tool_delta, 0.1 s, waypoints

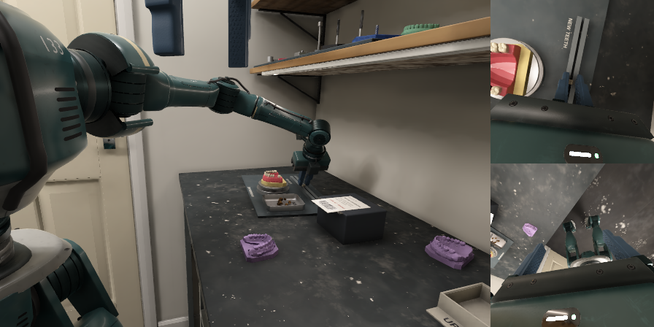R -31 -34 270, 0 100 0, -38 0 -92, 110. L 204 302 929, -6 87 48, 99 0 13, 14. Base. Camera 340, 0 25 97, 100 -1 0

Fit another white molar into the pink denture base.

R500500500 L500500500501499499493 B500500500
